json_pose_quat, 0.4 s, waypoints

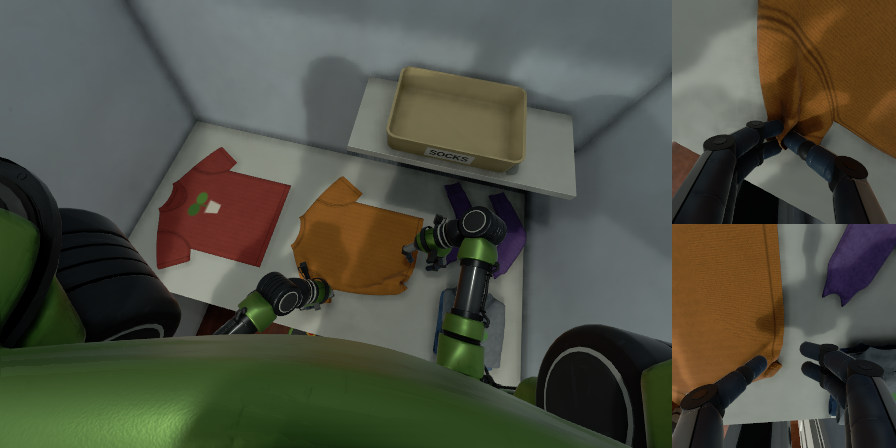R 362 -178 85, -14 1 -99, -7 -100 0, 34, tips 0 -26 145, 12 25 147, -12 25 146. L 212 92 18, 0 0 -100, 46 -89 0, 0, tips 0 8 143, 12 -9 145, -12 -9 145. Base. Camera 88 11 891, 39 7 -92, 19 -98 0
{"right": {"position": [0.362, -0.178, 0.085], "rotation": [0.002, -0.997, 0.036, 0.070], "gripper": 0.034, "thumb": [0.000, -0.026, 0.145], "index": [0.012, 0.025, 0.147], "middle": [-0.012, 0.025, 0.146]}, "left": {"position": [0.212, 0.092, 0.018], "rotation": [0.000, -0.971, -0.238, 0.002], "gripper": 0.000, "thumb": [0.000, 0.008, 0.143], "index": [0.012, -0.009, 0.145], "middle": [-0.012, -0.009, 0.145]}, "base": [0.000, 0.000, 0.000]}

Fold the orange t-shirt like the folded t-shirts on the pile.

{"right": {"thumb": [0.000, -0.027, 0.145], "index": [0.012, 0.026, 0.146], "middle": [-0.012, 0.026, 0.147]}, "left": {"position": [0.208, 0.099, 0.017], "gripper": 0.042, "thumb": [0.000, 0.029, 0.146], "index": [0.012, -0.031, 0.147], "middle": [-0.012, -0.032, 0.146]}}
